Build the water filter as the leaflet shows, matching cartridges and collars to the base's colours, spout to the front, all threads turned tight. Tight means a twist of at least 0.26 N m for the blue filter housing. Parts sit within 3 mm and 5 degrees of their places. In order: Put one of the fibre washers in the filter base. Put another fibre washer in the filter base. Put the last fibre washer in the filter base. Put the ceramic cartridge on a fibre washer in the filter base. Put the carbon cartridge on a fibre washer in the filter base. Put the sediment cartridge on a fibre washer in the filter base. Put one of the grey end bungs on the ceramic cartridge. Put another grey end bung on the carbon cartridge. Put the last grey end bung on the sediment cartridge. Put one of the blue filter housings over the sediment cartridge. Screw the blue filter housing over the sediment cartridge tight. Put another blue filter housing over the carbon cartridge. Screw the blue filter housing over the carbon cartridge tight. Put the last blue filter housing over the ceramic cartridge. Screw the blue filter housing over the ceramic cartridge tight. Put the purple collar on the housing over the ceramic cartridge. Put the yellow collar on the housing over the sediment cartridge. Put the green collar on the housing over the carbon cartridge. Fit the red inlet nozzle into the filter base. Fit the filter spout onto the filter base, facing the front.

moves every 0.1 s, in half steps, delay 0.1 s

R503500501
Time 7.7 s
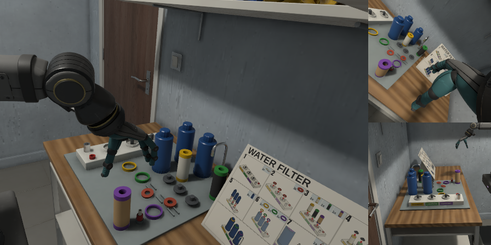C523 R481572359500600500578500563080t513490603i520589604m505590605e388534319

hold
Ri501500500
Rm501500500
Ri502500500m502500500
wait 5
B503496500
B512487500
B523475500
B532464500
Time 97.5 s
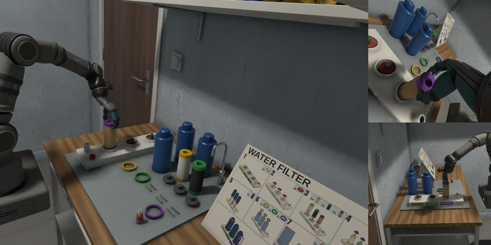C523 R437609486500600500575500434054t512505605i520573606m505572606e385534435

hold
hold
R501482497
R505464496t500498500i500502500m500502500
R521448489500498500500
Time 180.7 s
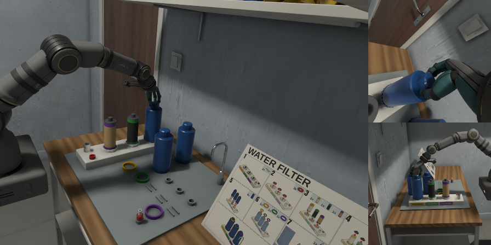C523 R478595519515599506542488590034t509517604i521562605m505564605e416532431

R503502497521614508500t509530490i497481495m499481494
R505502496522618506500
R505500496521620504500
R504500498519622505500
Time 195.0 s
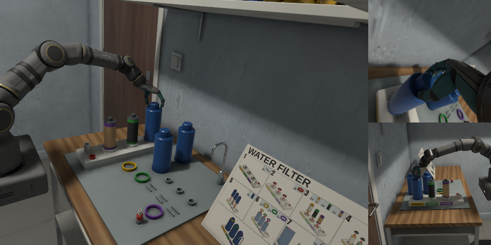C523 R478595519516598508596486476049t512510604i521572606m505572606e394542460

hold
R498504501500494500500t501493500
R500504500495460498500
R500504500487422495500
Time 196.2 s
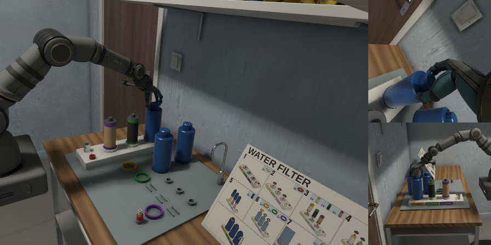C523 R477596519515599506547488588052t513507604i520572606m505572605e412530435

R509498496491404493500t499506500i500496499m500494500
R509498496496442495500t500512500i500490499m500488500
R503496497501476497500t501513500i500488500m500488500
Rt501500500i500488500m500490500
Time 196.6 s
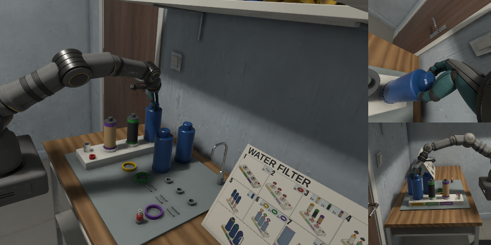C523 R478596519516598507498493600043t512510604i520567605m505566605e426542428

Rt501508499i499498500m500498499
Rt501510499
R501500497503524503500t501512499m500499498
R498502501509564505500t501514499i500494499m500494498
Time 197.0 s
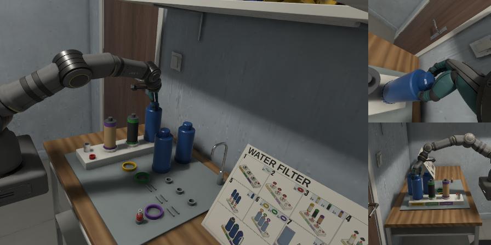C523 R478595519516598508497492600043t512511604i520566605m505566606e426542428

R499502503515596509500t502511499i500494499m500494499
R498504501519610509500t502509500i500496500m500496500
R502506499521612508500
R502506499521610508500
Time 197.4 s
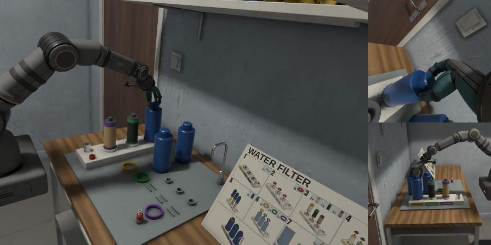C523 R477595519515599506549487587043t508510604i521566605m505566606e416532431

R504504500520612507500
R506504499520616507500
R507504501521620504500
R507504501521622504500
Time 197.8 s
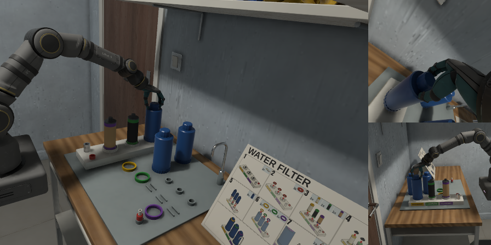C523 R477595519513599507592486536044t509510604i521567606m505566606e398530447

R505504502519612503500t504509499
R503504501512576502500t504507500i499499500m500500499
Rt504502500i499504500m500505500
Rt504499500i499506500m500508500
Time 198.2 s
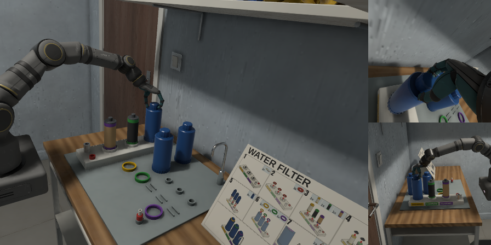C523 R478595519514599508597488479044t509508604i520566606m505564605e394541459

Ri500506500
Rt504499500i500503500
R503502501498488496500t504500500
R503502501493452494500e494460472
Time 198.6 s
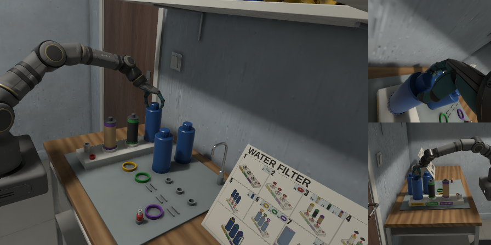C523 R478595519515599508596487477052t511506604i520571606m505571605e394542460

R503502501486416493500t504500501
R501504497481390491500t503501501
R501506497481382491500
R501508497483382490500t497502500
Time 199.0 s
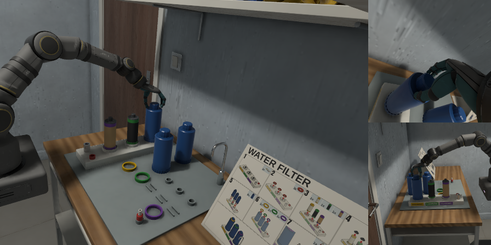C523 R478595519515599508596484525053t517506605i520571606m505572605e394534453

R504508498483386490500t496502500
R504506498482388488500t495502500
R506504498484388487500t495502500
R506502499485384489500t495502500
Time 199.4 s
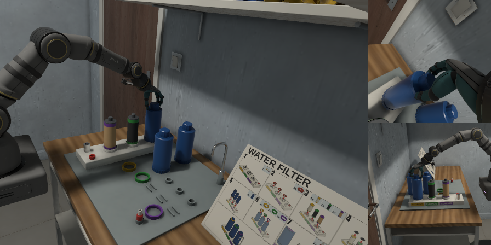C523 R477596519515599506558487580052t515507605i520571606m505572605e408529438

R508500499487384490500t497500500m500498500
R510498498492410492500t499499500i500494500m500493500
Ri500489500m500488500
Ri500489500m500488500
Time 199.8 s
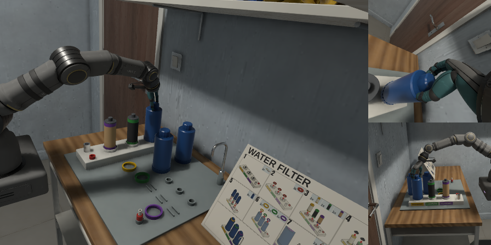C523 R478596519516598507501493600049t513507605i520569606m505568605e425540428

Ri500495500m500495500
R501500497500498500500t500510499i499496498m500496498
Rt501524497i499490497m500491496
Rt503535492i498484496m500485494
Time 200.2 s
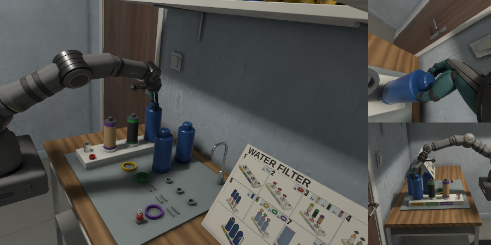C523 R478596519516598508497492600043t513508604i520564605m505563606e426542428

R501500497i498483496
R501500497t503535490i498480495m500482493
Rt503533489i498480495m500481493
R501500497503500501500t503530490i498480495m500481493
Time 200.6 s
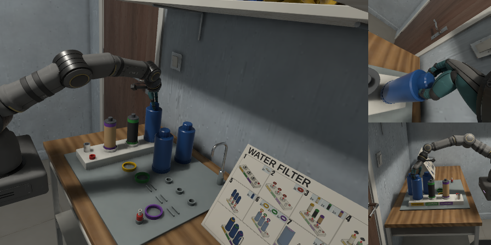C523 R478595519516598507497493600034t513516604i520563605m505563605e426542428

R501500497
hold
R501500497503502501500
R501502497505532502500
R499504498511570506500
R499504498517600508500
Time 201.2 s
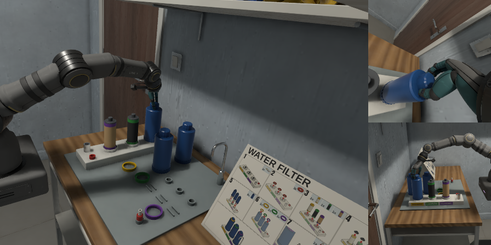C523 R478595519516598507501492600034t512516604i521562605m506562605e426542428

R501506497519612509500
R503506497521612508500t509530490m498480493
R505506496521612508500
R505506496523614508500t513529491m499478492
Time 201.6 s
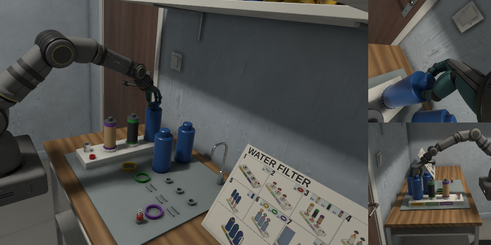C523 R477596519515599505558487580033t506517603i521562606m506564606e410530436

R507504495522618506500
R505504496523622503500t512528491i496479494m500478491e435548587
R504504498523622503500
R503504501520606500500t503516496i498487497m499488496
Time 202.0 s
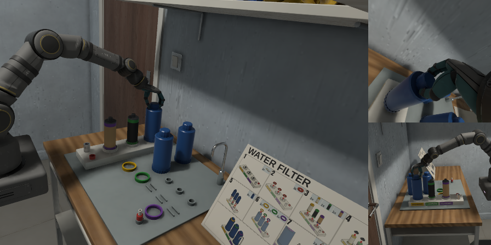C523 R478595519513599506596486524033t513517604i521563606m506563606e395533451

R501504502513568499500t496503500i501499500m500500501
Rt495501500i501501500m501503501
Rt496500500i501503500m501504501
Rt498499500i500502500m500503500
